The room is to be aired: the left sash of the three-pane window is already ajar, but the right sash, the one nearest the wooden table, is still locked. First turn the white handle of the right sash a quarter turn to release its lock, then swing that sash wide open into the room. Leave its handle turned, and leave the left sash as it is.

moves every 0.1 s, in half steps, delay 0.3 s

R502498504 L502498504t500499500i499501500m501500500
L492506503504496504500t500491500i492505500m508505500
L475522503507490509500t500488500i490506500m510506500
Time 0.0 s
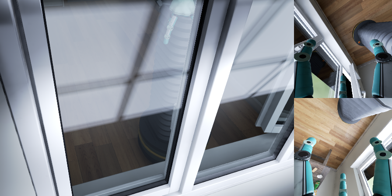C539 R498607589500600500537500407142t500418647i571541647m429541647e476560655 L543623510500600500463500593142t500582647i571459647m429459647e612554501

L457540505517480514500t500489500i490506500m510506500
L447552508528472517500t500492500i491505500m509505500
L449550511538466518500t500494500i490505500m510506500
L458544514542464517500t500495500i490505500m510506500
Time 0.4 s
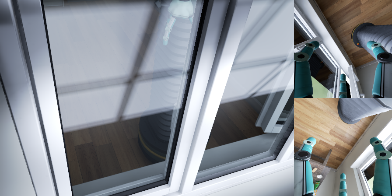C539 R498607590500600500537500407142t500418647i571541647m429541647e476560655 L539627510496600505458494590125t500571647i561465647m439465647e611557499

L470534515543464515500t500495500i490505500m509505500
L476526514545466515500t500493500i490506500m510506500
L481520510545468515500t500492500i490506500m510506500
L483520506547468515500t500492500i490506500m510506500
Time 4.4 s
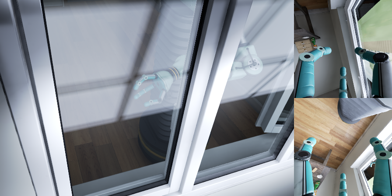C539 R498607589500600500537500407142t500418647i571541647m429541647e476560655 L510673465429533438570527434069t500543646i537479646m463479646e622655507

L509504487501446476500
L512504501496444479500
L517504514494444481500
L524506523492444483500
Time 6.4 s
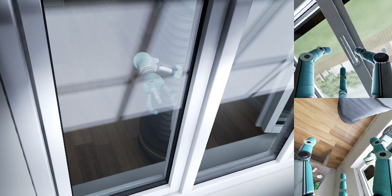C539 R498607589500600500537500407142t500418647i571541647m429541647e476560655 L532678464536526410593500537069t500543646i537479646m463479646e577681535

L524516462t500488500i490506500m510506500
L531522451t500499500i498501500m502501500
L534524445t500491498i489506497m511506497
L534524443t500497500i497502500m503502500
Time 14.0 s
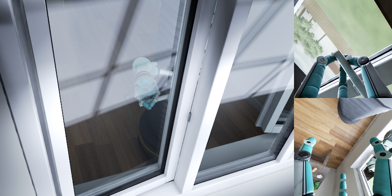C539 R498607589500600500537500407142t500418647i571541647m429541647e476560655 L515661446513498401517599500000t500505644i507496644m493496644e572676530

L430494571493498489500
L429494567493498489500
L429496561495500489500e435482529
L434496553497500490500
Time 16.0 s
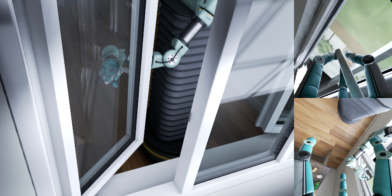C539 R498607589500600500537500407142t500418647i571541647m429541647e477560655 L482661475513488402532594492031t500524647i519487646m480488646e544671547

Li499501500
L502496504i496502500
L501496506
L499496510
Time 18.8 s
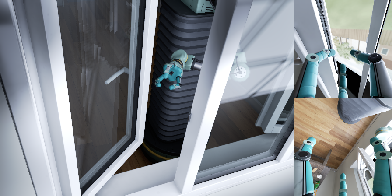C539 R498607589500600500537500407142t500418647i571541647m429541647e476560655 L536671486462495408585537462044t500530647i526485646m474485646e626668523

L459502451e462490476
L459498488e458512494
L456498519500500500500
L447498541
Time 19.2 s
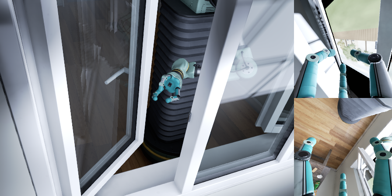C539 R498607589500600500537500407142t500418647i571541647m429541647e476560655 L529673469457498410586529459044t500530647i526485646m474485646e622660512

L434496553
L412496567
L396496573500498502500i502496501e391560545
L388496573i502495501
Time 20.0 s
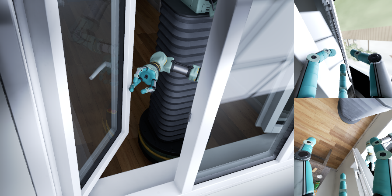C539 R498608590500600500537500407142t500418647i571541647m429541647e476560655 L500673487458498409587529459044t500530647i526485647m474485646e594677524

L385496540i501499500e379492539
L384496534e379482537
L389496526i501499500e388476536
L398496517500500500500e396472533
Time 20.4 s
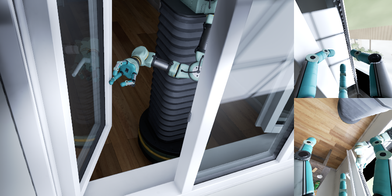C539 R498607589500600500537500407142t500418647i571541647m429541647e477560655 L479673495459498409587529460044t500530647i526484647m474485646e572679533

L414496511e412470529
L431496507i500501500e427472524
L447496504i499501500e442472518
L462496502
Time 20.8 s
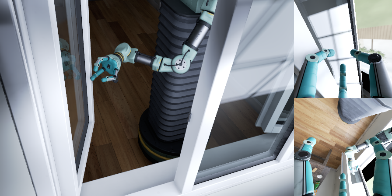C539 R498608589500600500537500407142t500418647i571541647m429541647e477560655 L459673499459498409587529460045t500530647i527484647m474485646e553674540

L478496502
L490496503
hold
hold
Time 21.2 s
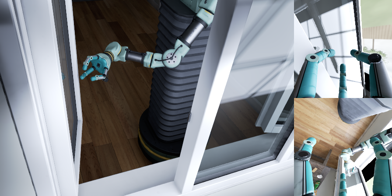C539 R498607590500600500537500407142t500418647i571541647m429541647e477560655 L451673500459498409587529460044t500530647i526484647m474485646e545670543

hold
hold
L502498500
hold
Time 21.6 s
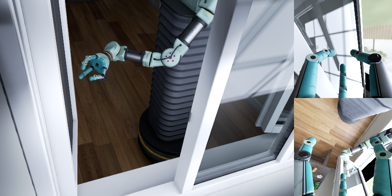C539 R498607589500600500537500407142t500418647i571541647m429541647e477560655 L450673500459498409587529460044t500530647i526485647m474485646e545670543

L502498500
hold
hold
L527496509t500508500i507496500m493496500
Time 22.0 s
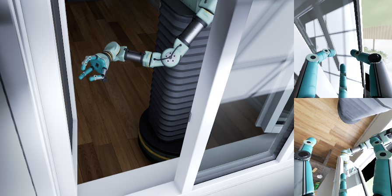C539 R498607589500600500537500407142t500418647i571541647m429541647e476560655 L450673500459498409587529460044t500530647i526485647m474485646e545670543

L553496516t500513500i511494500m489493500
L582498527
L595496530
L593496530e573536494
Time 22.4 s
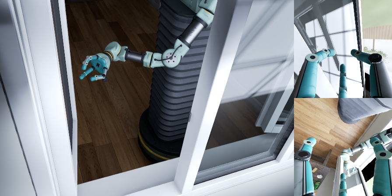C539 R498607590500600500537500407142t500418647i571541647m429541647e476560655 L454673501458498409587529460055t500537647i530482647m469482646e549672542

L576496524m499500500e557524496
L547496515i501500500e530512497
hold
hold
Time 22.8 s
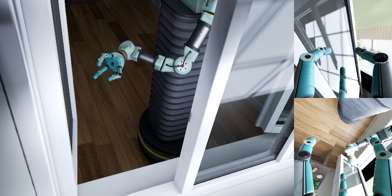C539 R498607590500600500537500407142t500418647i571541647m429541647e477560655 L471673505458499409587529460069t500543647i537479647m463478646e563679541

hold
hold
hold
hold
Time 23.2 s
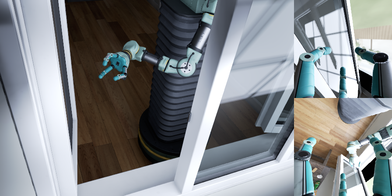C539 R498607589500600500537500407142t500418647i571541647m429541647e476560655 L473673506459498409587529460069t500543647i537479647m463479646e565680541

hold
hold
hold
hold
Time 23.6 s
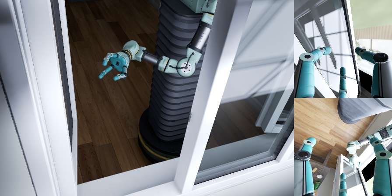C539 R498607589500600500537500407142t500418647i571541647m429541647e476560655 L473673506459498409587529460069t500543647i537479647m463479646e565680541

hold
hold
hold
hold
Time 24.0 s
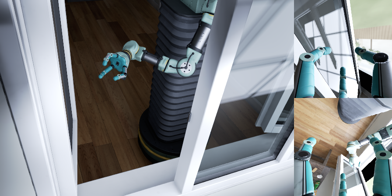C539 R498607589500600500537500407142t500418647i571541647m429541647e477560655 L473673506459498409587529460069t500543647i537479647m463479646e565680541

hold
hold
hold
hold
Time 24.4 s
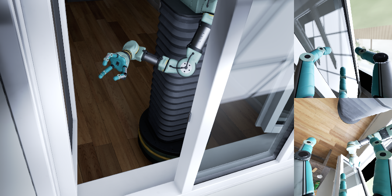C539 R498607589500600500537500407142t500418647i571541647m429541647e477560655 L473673506459498409587529460069t500543647i537479647m463479646e565680541

hold
hold
hold
hold
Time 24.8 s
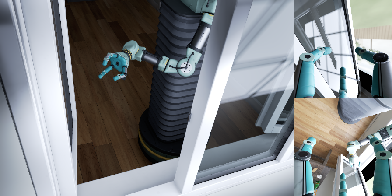C539 R498607589500600500537500407142t500418647i571541647m429541647e477560655 L473673506459498409587529460069t500543647i537479647m463479646e565680541

done
